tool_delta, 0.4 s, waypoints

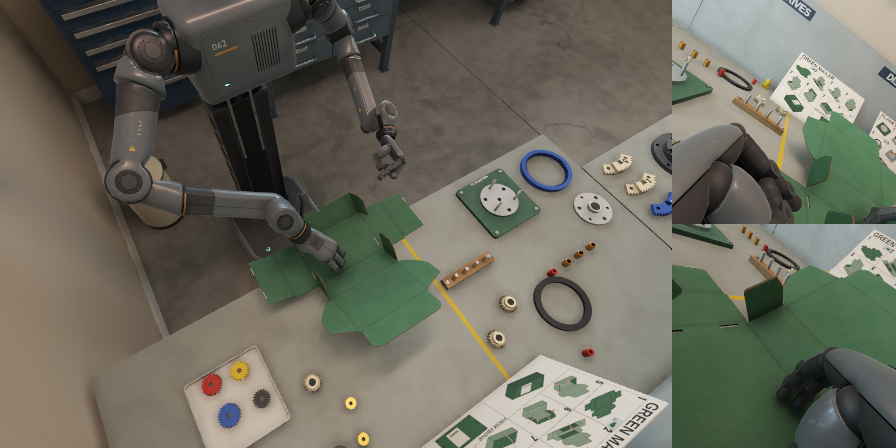R -8 1013 444, 8 99 9, 87 -3 -50, 63, tips 17 6 123, 27 85 125, 6 86 124, -16 86 121. L 154 946 676, -52 30 -80, -84 -1 55, 0, tips 23 -44 81, 23 -47 124, 6 -44 75, -13 -40 67. Base. Camera 1892, 1 88 47, 100 -2 0

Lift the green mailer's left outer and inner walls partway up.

R496495515504501501499t500500501i500500500m500498502r500499500 L422510514507536500500t500500500i500499500m500500501r500500501 B500500500
